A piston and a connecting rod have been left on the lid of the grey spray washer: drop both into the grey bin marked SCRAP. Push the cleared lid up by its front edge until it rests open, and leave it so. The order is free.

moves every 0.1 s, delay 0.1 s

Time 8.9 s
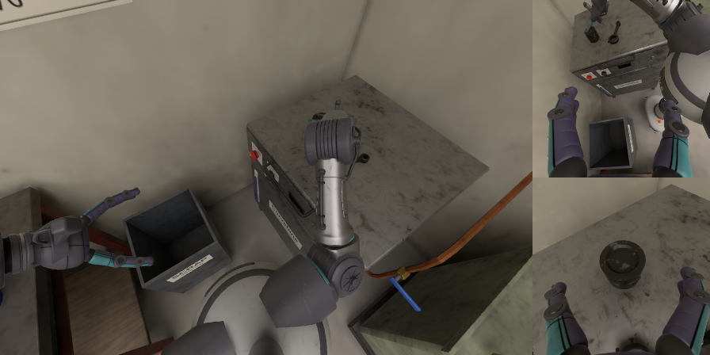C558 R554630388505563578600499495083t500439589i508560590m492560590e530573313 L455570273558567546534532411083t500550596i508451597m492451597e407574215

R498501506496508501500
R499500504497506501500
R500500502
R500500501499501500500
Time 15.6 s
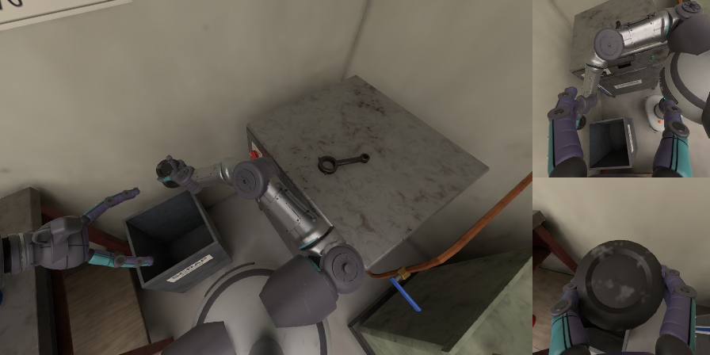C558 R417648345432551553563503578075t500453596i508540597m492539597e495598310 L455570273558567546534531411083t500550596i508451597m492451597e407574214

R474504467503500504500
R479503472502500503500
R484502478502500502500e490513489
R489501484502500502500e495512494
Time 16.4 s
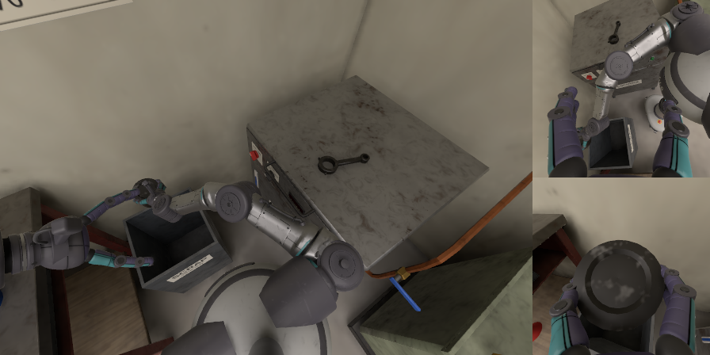C558 R404650329429544555563503578075t500453596i508540597m492539597e485608300 L455571273558567546534532411083t500550596i508451597m492451597e407574214

hold
R501501499 L501502500
R501507499e500507500 L501508500e500508500
R500514500e500515500 L500514499e500516500
R500519500e500520500 L500520499e500521500
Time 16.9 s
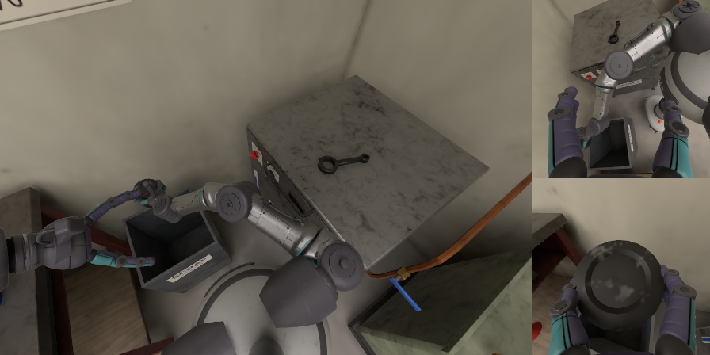C558 R404651329429544555563503578075t500453596i508540597m492539597e485608300 L455571273558567546534532411083t500550596i508451597m492451597e407574214

R500523500e500523500 L500524500e499522499
R501525499e499524499 L501526500e499523498
R501522499e500522500 L501523500e500522499
R500520499e500522500 L500522499e500522500
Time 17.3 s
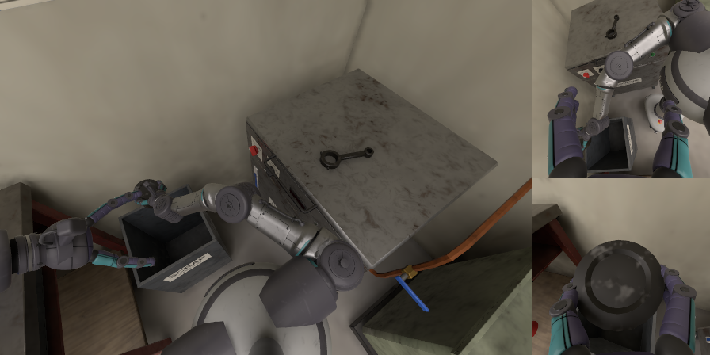C558 R404652329429545555563503578075t500453596i508540597m492539597e484609300 L455572273558567546534531411083t500550596i508451597m492451597e406575214

R500520500e500522500 L500521499e499522500
R500519500t500537501e500520500 L500520500e500520501
R501518500e500519500 L501519500e500520500
R501519500e500520500 L501520499e500520500
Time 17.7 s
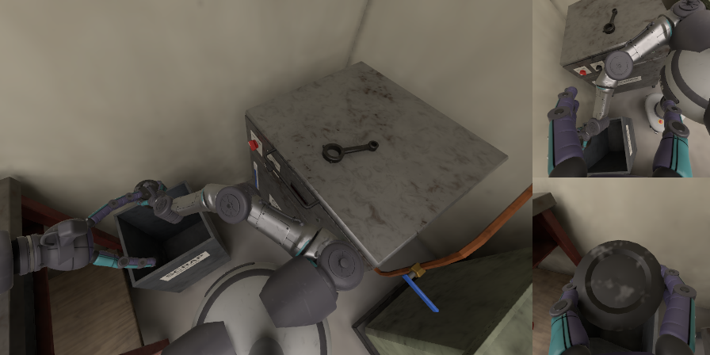C558 R404652329429544555563503578075t500453596i508540597m492539597e485609300 L455572273558567546534531411083t500550596i508451597m492451597e406575214

R500518500e500519500 L501519499e500520500
R500519499e500520500 L500519500e500520500
R501518499e500519500 L501519500e501520500
R501519500e500520500 L501520500e500521500
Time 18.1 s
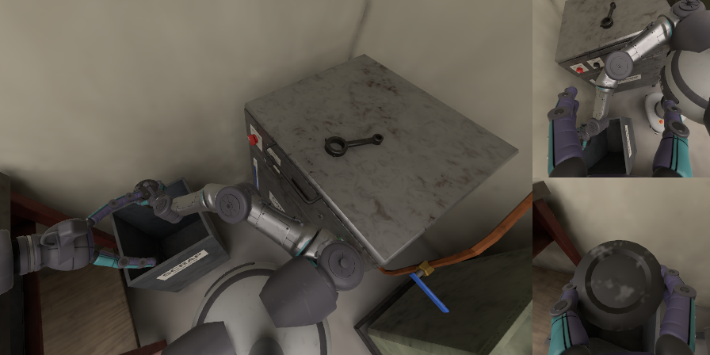C558 R404652329429544555563503578075t500453596i508540597m492539597e485609300 L455572273558567546534531411083t500550596i508451597m492451597e406575214

R500518500e500520500 L501520499e500521500
R500518500e500520500 L500519499e500521500
R500515500e500517501 L500516500e501519501
R501510500e501512501 L501511500e502514502
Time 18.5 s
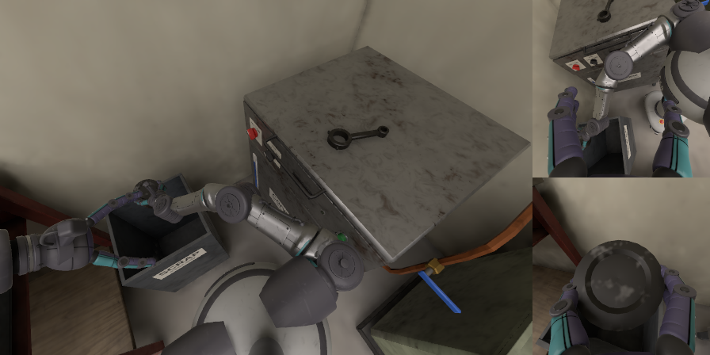C558 R404652329429544555563503578075t500453596i508540597m492539597e485609300 L455572273558567546534531411083t500550596i508451597m492451597e407575214

hold
hold
hold
hold
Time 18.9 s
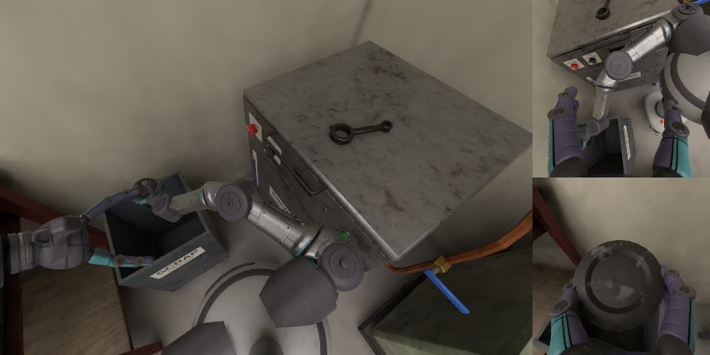C558 R404650329429544555563503578075t500453596i508540597m492539597e485607301 L455570273558567546534532411083t500550596i508451597m492451597e407574215

hold
R500500499t500533502i500467497m500469498
Rt500530503i500472500m500473500
Rt500515504i500484503m500485503
Rt500504502i500500502m500501502 L500500500
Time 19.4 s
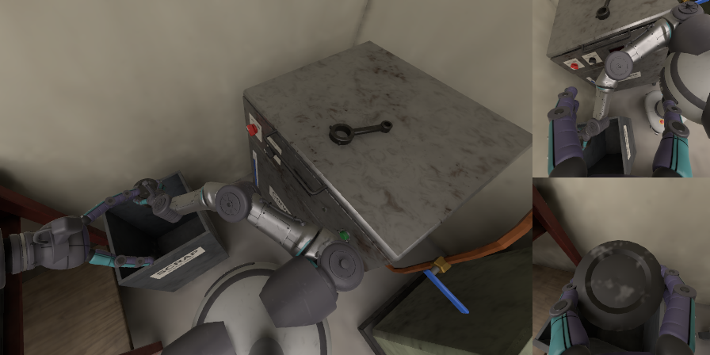C558 R404650329429544555563503578076t500453596i508540597m492540597e485608300 L455570273558567546534531411083t500550596i508451597m492451597e407574214

Rt500498500i500507499m500509499
Rt500498499i500507498
Rt500497499
Ri500503499
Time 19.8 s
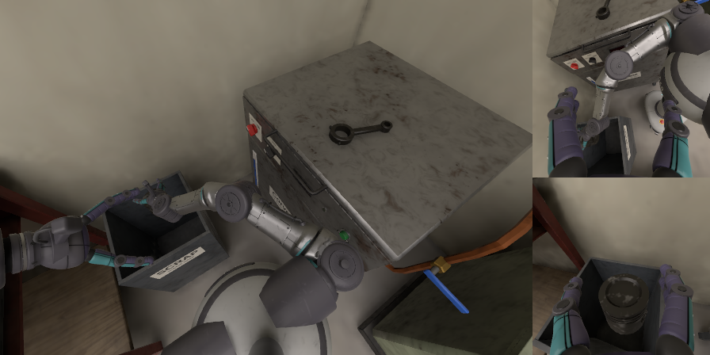C558 R404650329429544555563503578083t500452597i508546598m492547598e485608300 L455570273558567546534532411083t500550596i508451597m492451597e407574215

hold
hold
hold
hold
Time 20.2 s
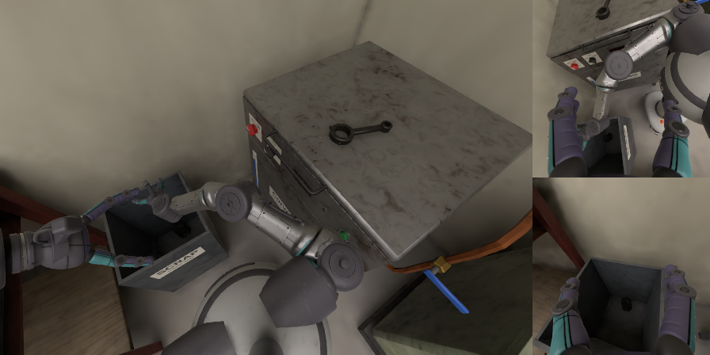C558 R404650329429544555563503578083t500450596i508549597m492549597e485608300 L455570273558567546534532411083t500550596i508451597m492451597e407574215

R508496504499504499500t500503500i500497500m500498500
R516490509498508498500t500506500i500494500m500495500
R525484514497512498500t500509500i500491500m500492500
R531481517496515497500t500510500i500490500m500490500
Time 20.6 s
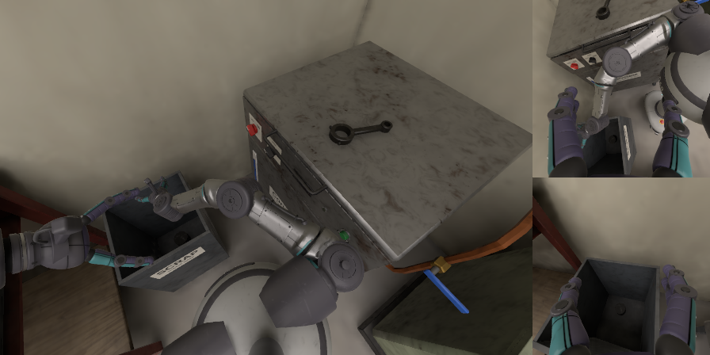C558 R406649330432546557566503575083t500452596i508547597m492547597e486605302 L455570273558567546534532411083t500550596i508451597m492451597e407574215

R535479518495517497500t500510500i500490500m500490500
R538479518495518497500t500508500i500495500m500490500
R539478517495518497500t500506500i500495500m500496500
R540478517495518497500t500504500i500495500m500496500
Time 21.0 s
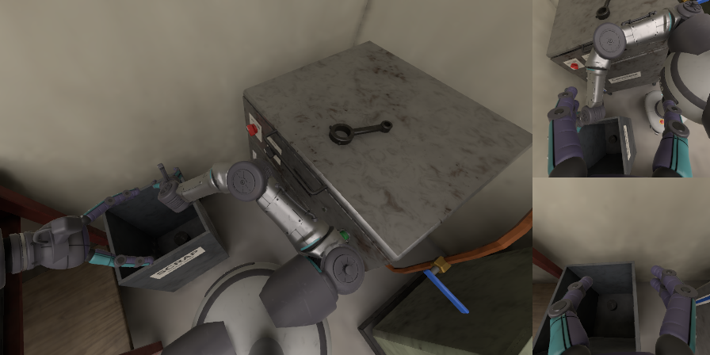C558 R422640338450553569583505556058t500465596i508535597m492534597e494593307 L455570273558567546534532411083t500550596i508451597m492451597e407574215

R541478516495518497500t500498500
R543478516496518497500t500512499i500486499m500486498
R544477515496518498500t500499500i500499500m500499500
R545477514496518498500t500501500m500502500
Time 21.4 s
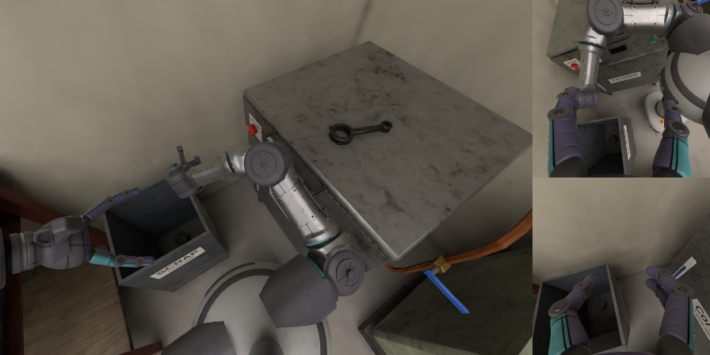C558 R440631345472559575595504532048t500469596i508528597m492528597e503583311 L455570273558567546534532411083t500550596i508451597m492451597e407574215

R545478514496518498500t500497500
R545478514496518499500
R546479513497518499500
R547479512497518499500
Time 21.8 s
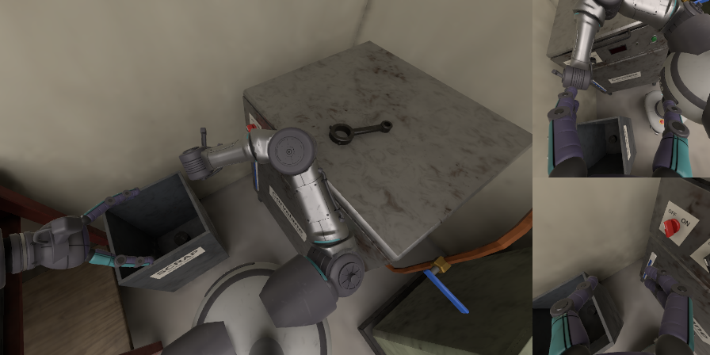C558 R460621351493564576600504506049t500470596i508529597m492529597e515576312 L455570273558567546534532411083t500550596i508451597m492451597e407574215

R547479511496518499500
R547480510496518500500
R548482510497518500500
R549483510497518500500
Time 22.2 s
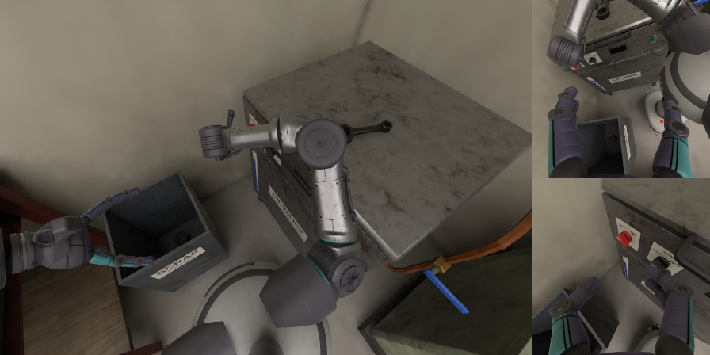C558 R480613356514568572598502479049t500470596i508530597m492530597e527572312 L455570273558567546534532411083t500550596i508451597m492451597e407574215

R549484509497518500500
R550485508497518501500
R550486508497518501500
R551487508497518501500
